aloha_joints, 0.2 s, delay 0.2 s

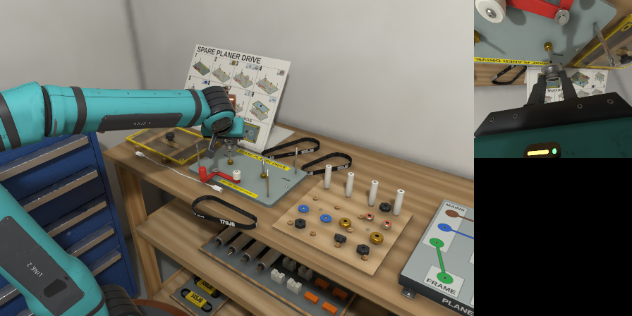R joints 24 -21 127 38 47 -62, 537 -100 96, 63 21 -75, -32 95 0, 28. Camera -297 -589 612, 75 42 -51, 46 -89 -5
[0.414, -0.373, 2.222, 0.655, 0.827, -1.081, 0.26]

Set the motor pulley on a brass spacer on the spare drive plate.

[0.412, -0.366, 2.242, 0.670, 0.804, -1.102, 0.17]
